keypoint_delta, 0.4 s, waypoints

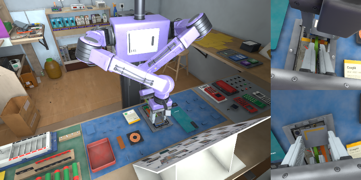R 113 570 487, 0 100 0, -94 0 -33, 51. L 100 570 539, 26 76 -60, -92 0 -40, 10. Base. Camera 618, 0 62 78, 100 0 0

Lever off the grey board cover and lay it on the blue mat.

R488498494494501470496499518 L497497504514502508496500500 B500500500
